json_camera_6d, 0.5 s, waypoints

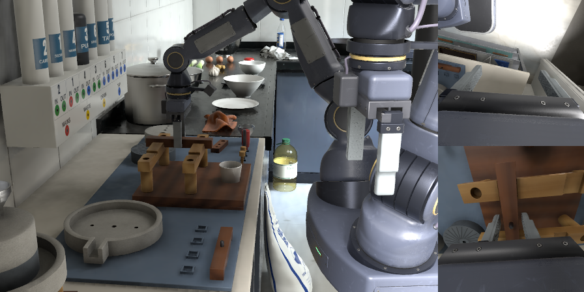R -106 -15 1512, 0 95 31, -12 30 -95, 40. L 181 24 679, 1 95 30, 4 30 -95, 110. Base. Camera 565, 0 -95 -30
{"right": {"position": [-0.106, -0.015, 1.512], "rotation": [0.993, 0.038, -0.113, -0.120, 0.303, -0.946], "gripper": 0.040}, "left": {"position": [0.181, 0.024, 0.679], "rotation": [0.999, -0.019, 0.040, 0.044, 0.301, -0.952], "gripper": 0.110}, "base": [0.000, 0.000, 0.000]}

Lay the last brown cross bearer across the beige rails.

{"right": {"position": [-0.083, -0.065, 1.475], "rotation": [0.993, 0.039, -0.113, -0.119, 0.303, -0.946], "gripper": 0.040}, "left": {"position": [0.182, 0.024, 0.679], "rotation": [0.999, -0.018, 0.041, 0.044, 0.301, -0.952], "gripper": 0.110}, "base": [0.000, 0.000, 0.000]}
